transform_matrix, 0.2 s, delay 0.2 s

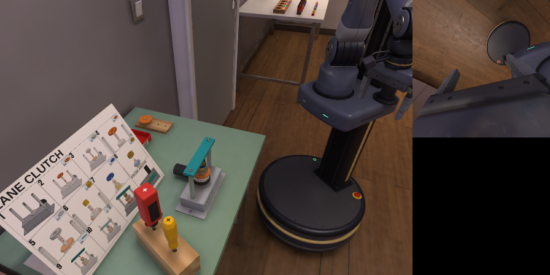R 252 309 1077, 0 0 -100, 0 -100 0, 110. Base. Camera 991 696 1533, -34 -69 -64, -89 46 -3
matrix: 1.000 0.000 0.001 0.252 0.000 -1.000 -0.002 0.309 0.001 0.002 -1.000 1.077; gripper: 0.110
base: 0.000 0.000 0.000

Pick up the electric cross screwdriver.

matrix: 1.000 0.000 0.000 0.252 0.000 -1.000 -0.001 0.307 0.000 0.001 -1.000 1.077
base: 0.004 0.017 -0.026
